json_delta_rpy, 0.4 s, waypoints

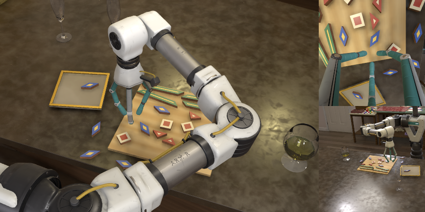R 544 -74 867, 0 1 -100, -81 58 0, 32, tips 0 -23 200, 19 11 200, -20 12 200. Base. Camera -238 -502 1820, 64 28 -72, 40 -92 0

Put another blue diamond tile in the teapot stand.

{"arm": {"position": {"x": -8.4, "y": -30.0, "z": 2.9}, "rotation": {"roll": 0.0, "pitch": 0.0, "yaw": -0.1}, "grip": 0.20, "thumb": {"thumb_x": 0.0, "thumb_y": -0.5, "thumb_z": 0.0}, "index": {"index_x": 2.0, "index_y": 1.0, "index_z": 0.0}, "middle": {"middle_x": -1.0, "middle_y": 1.0, "middle_z": 0.0}}, "base": {"forward": -0.1, "left": 0.0, "turn_left": 0.0}}
